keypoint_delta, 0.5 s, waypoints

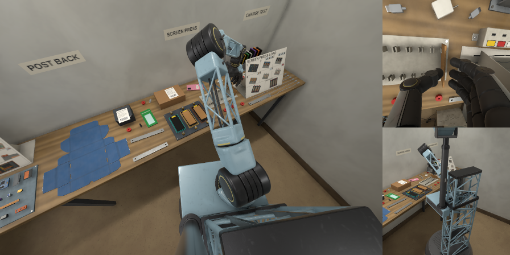R 345 708 871, 18 98 11, 85 -21 48, 12, tips 0 -19 176, 30 17 178, 0 17 178, -30 17 179. Base. Camera 805, 0 85 53, 100 0 0

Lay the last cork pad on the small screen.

R500535497504499503496501498t500500500i500499500m500499500r500500499 B500500499
